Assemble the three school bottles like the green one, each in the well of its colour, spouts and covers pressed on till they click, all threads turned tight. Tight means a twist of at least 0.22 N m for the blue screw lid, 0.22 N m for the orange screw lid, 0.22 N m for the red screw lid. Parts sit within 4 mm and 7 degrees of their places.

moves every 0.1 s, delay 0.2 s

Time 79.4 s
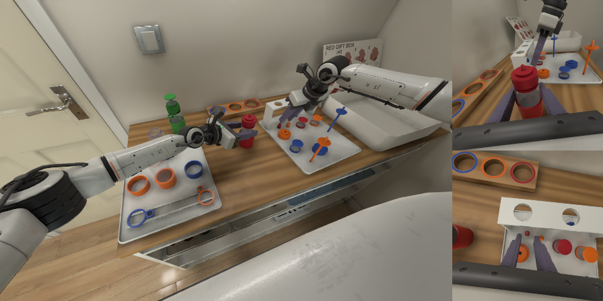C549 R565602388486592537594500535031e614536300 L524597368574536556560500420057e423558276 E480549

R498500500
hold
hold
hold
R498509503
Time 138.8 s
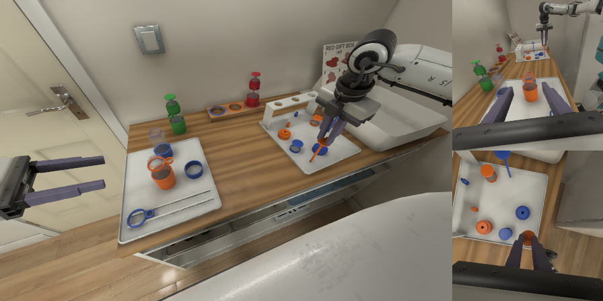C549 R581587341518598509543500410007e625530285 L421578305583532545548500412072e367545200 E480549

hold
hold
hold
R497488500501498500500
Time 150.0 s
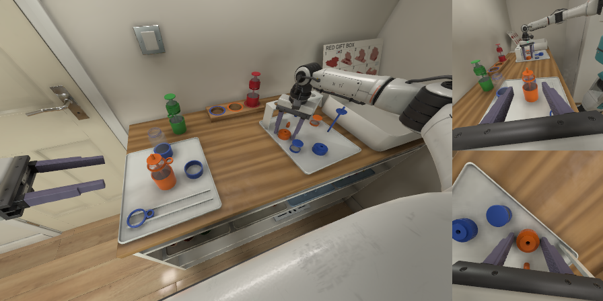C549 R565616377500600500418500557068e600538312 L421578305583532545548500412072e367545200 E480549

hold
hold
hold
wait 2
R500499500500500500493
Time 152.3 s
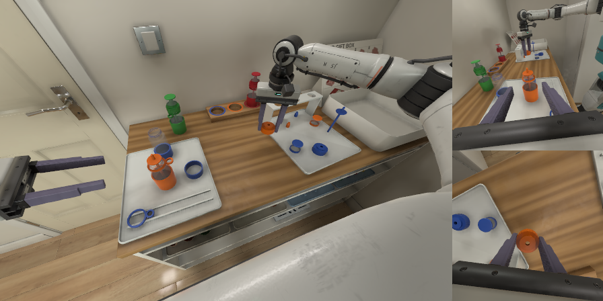C549 R537595363501600500401500514052e595531314 L421578305583532545548500412072e367546200 E480549

R448482474499478501500
R448482474499478501500 L501501501
R447483473500478500500 L507506504
R447484473500478500500 L514514507501500499500
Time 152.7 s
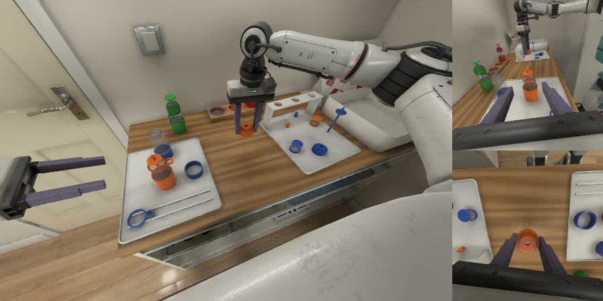C549 R514587352500600500402501480052e583527320 L421579305583532545548500412072e367546200 E480549

R447485474500478500500 L522523510501500498500
R446486474500478501500e455487502 L527529514501500498500
R446487473500478501500e453488499 L532525517501500498500e504518521
R447487473500478500500 L534518518501500498500e505515523
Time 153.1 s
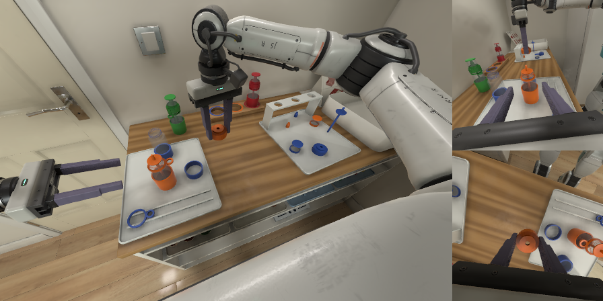C549 R486578338501600501417501444052e559522324 L430588310584529545547500412072e368552206 E480549

R447489473500479500500 L533513518501500499500e506514523
R446492474500479501500 L530511516
R449495475500480501500 L525507513
R455499478500482501500 L518505509
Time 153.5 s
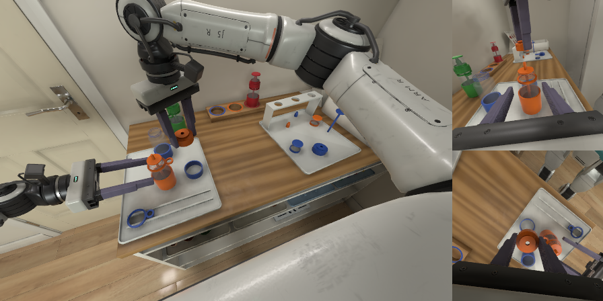C549 R462573326501600500441501420052e536518320 L445594317585527545547500412072e371558216 E480549

R467505484500486501500 L509503505
R480509490500490501500 L503501502
R491507496
hold
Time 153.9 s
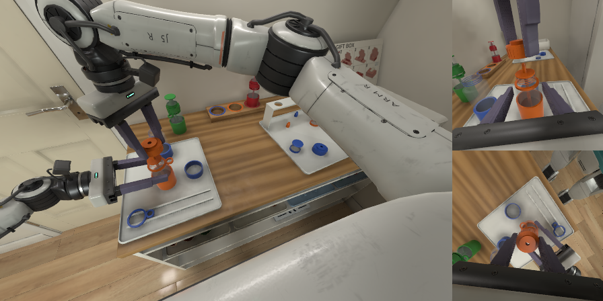C549 R447575318500600500460500408052e521519315 L450596320585527546547500412072e372560219 E480549

hold
hold
R500503500 L500500499500500500491
R499507499
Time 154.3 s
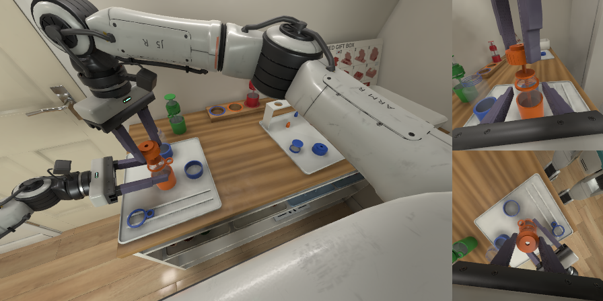C549 R447576318500600500461500408052e521519314 L450596320585527546547500412072e372560219 E480549

R499511500
R500513500
R501512500
R500510500 L500500500500500500488
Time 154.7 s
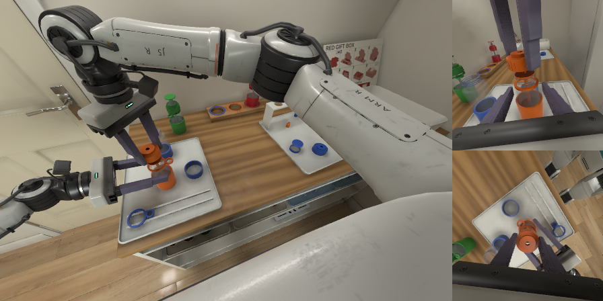C549 R446580318500600500461500408052e521521315 L450596320585527546547500412063e372560219 E480549

R500510500
R500510500
R500508500
R500506500
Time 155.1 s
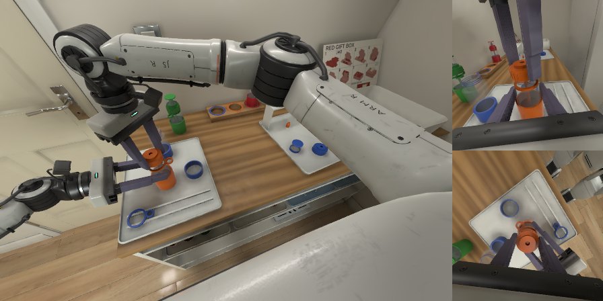C549 R446585318500600500461500408052e521524315 L450596320585527546547500412057e372560219 E480549

R500503500 L500500500500500500490
hold
hold
R500503500500521500500
R500503500500543500500
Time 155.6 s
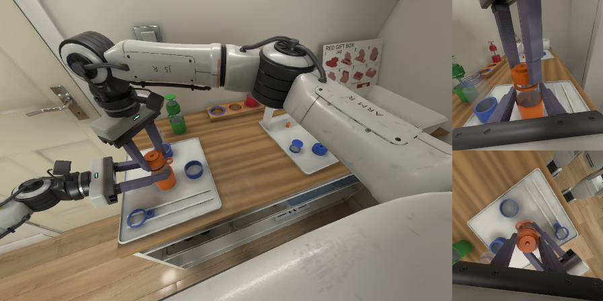C549 R446586318500600500461500408052e521524316 L450596320585527546547500412056e372560219 E480549

R500503500500550500500
R500503500500550500500
R500503500500550500500
R500503500500551500500
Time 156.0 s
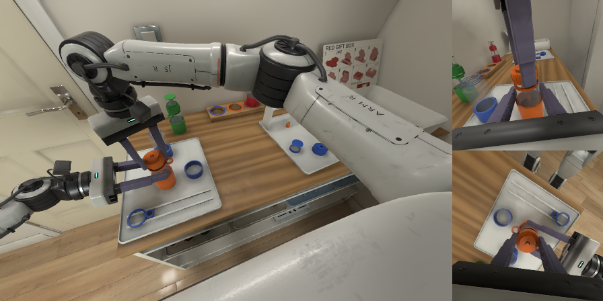C549 R447586318500600500421500439052e521524316 L450596320585527546547500412056e372560219 E480549

R500503500500551500500
R500502500500551500500
R500502500500551500500
R500502500500550500500
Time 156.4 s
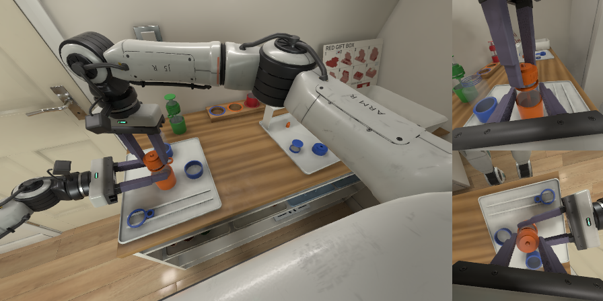C549 R447586318500600500401500511052e521523315 L450596320585527546547500412056e372560219 E480549

R500502500500550500500
R500502500500551500500
R500502500500551500500
R500502500500551500500
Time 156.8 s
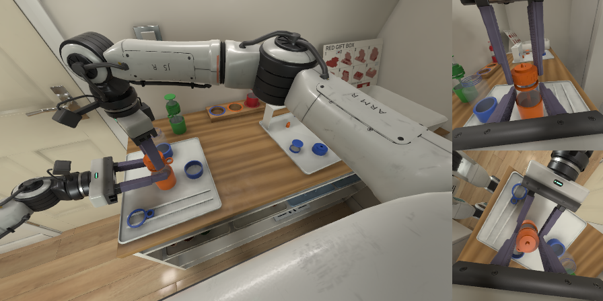C549 R446586318500600500444500583052e521522315 L450596320585527546547500412056e372560219 E480549

R500502500500551500500
R500501500500551500500
R500501500500551500500
R500501500501550500500
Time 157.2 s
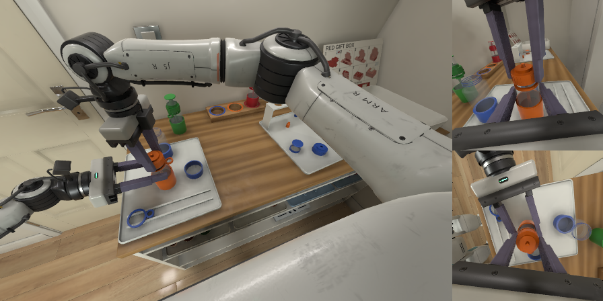C549 R446586318500600500518500598052e522521315 L450596320585527546547500412056e372560219 E480549

R500501500501550500500
R500501500500550500500
R500501500500550500500e498492498
R500501500500550500500
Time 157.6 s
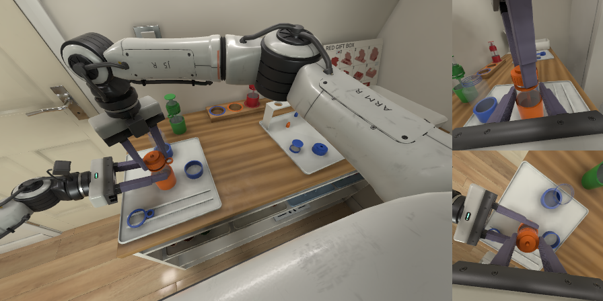C549 R446586318500600500576500565052e522520315 L450596320585527546547501412056e372560219 E480549

R500501500500550500500
R500501500500550499500
R500500500500550499500
R500500500500550500500
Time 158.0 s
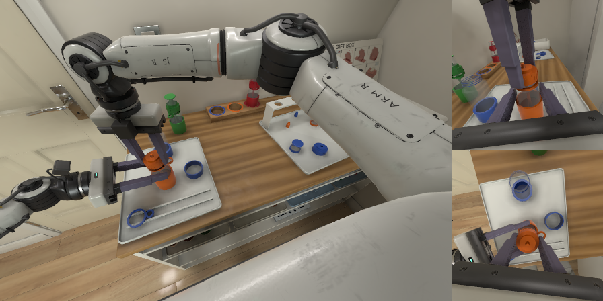C549 R446586318499600500599500484052e522517314 L450596320585527546547500412056e372560219 E480549

R500500500500550500500
R500500500500547500510
R500500500500529500500
hold
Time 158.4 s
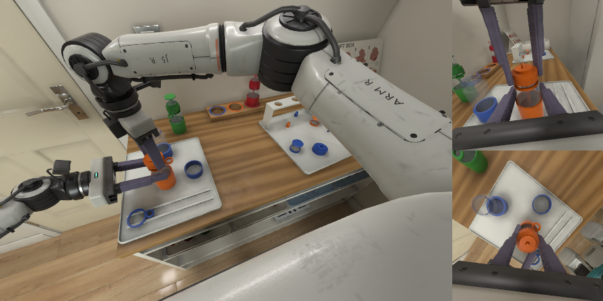C549 R446586318500600500560500420052e522514314 L450596320585527546547500412056e372560219 E480549

R500500500500501500500
hold
hold
hold
